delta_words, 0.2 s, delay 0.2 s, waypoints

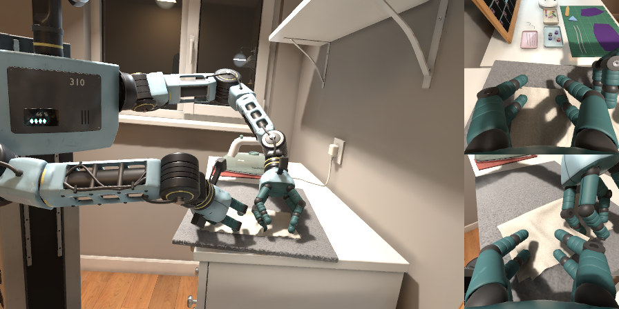R 12 283 636, 39 59 71, 88 0 -48, 38, tips 19 -27 131, 19 27 131, -19 27 131, -19 -28 131. L 130 283 622, 2 65 -76, -100 0 -2, 41, tips 19 29 131, 19 -29 131, -19 -32 131, -19 31 131. Camera 1182, 2 21 98, 100 -9 0

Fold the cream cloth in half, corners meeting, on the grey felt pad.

R left 2 down 1 away 2 tipaway 0 open 1t500500500i500501500m500502501r500498500 L right 3 down 1 open 1t500500500i500500500m500499500r500502501
